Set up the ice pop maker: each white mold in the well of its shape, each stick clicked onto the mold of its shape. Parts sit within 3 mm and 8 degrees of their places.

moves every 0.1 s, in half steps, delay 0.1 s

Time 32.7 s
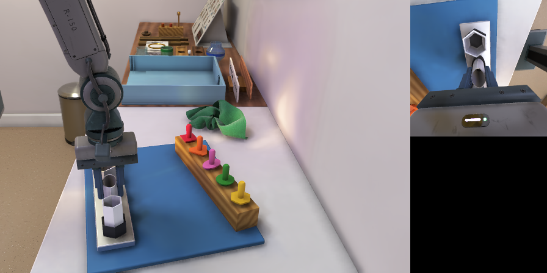C529 R456625405500600501403500474028e425485400

hold
hold
R500500500
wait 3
R500500500500500500514
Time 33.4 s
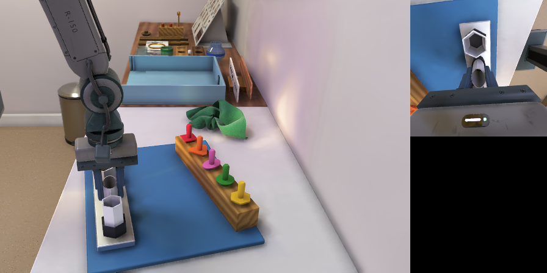C529 R456625405500600501403500474028e425485400

hold
hold
hold
R500488500
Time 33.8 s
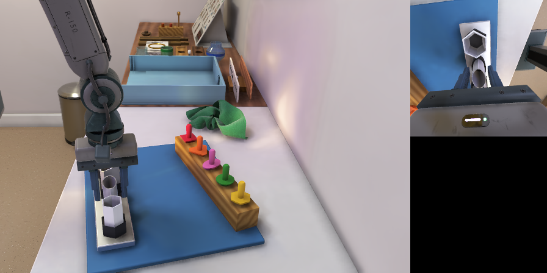C529 R456625405500600501403500474042e425485400

R500458500
R504428500500506500500
R512406499500518500500
R532410499500526500490
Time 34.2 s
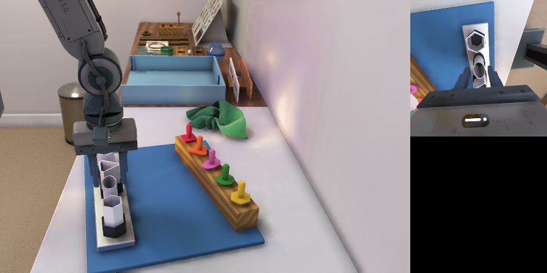C529 R458611405500600500402500480042e415476399

R568444500500530500500
R600480499500530502500
R614498499500530502500
R614500499500530500500
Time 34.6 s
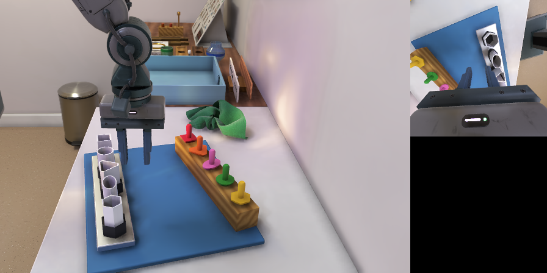C529 R477604405499600501400499503032e419479400

R612500498498530498500
R614502499498530498500
R614502499500530500500
R614502499500530500500
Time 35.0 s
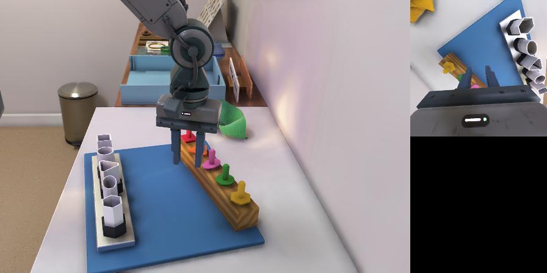C529 R501604405499600501403499525032e432491403

R614502497500530498500
R600514499500528498500
R566538498500524498500
R534548499498518498500
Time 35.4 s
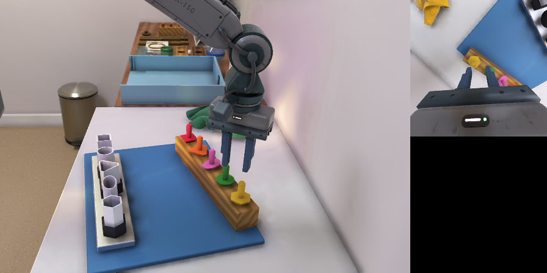C529 R520606404499600501410499543032e442505405

R512528501498510498500
R502506500
hold
R500500498
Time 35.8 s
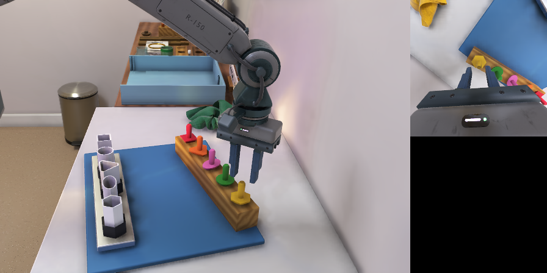C529 R523611404500600500413500549032e445512406

hold
R500502500
R500518500
R500542500
R500554502
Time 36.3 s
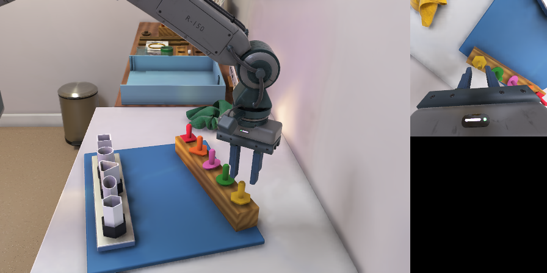C529 R523614404500600500413500549032e446514406

R500552500
R498534500
R500514500
R500502500502500500468
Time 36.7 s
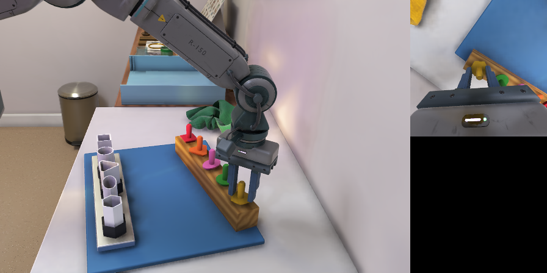C529 R523623404500600500413500549032e448518406

hold
R500502500500500500500
hold
hold
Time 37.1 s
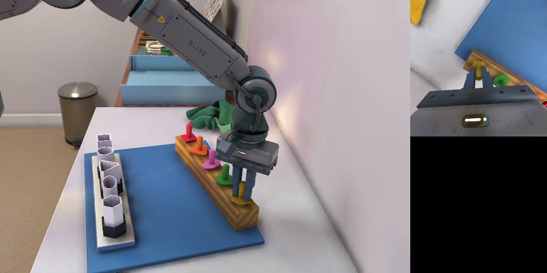C529 R523623404500600500413500549013e448518406

hold
R500474500500504500500
R500442500500510500500
R500412500500518500500
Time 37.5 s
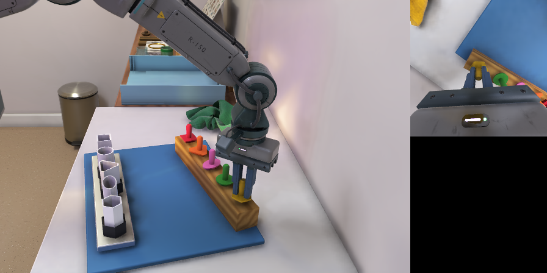C529 R523617404500600500414500552013e447515406

R492406499500522500500
R459428492500524502500
R422458481500526502500
R401478475500526500500
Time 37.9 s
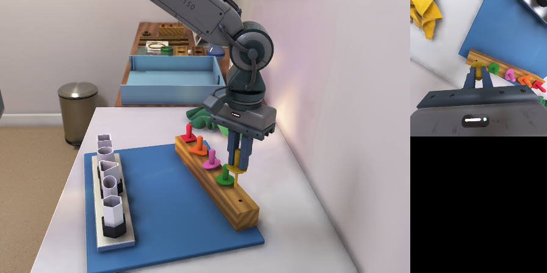C529 R517603403500600500423500564013e442504407

R397490477500524500500
R398496479500524502500
R397498475500524502500
R397498475500524502500
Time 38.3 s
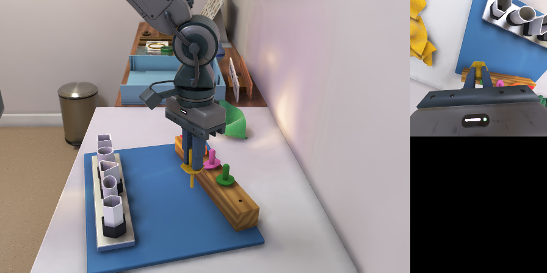C529 R495601398500600500437500578013e429487405

R397500477500524502500
R397502477500524502500
R399502477500524500500
R414502480500522500500
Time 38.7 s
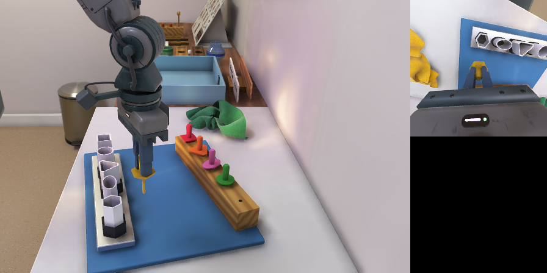C529 R470601392500600501454500589013e415475404

R434504486500516502500
R465504493500508502500
R490502497
hold
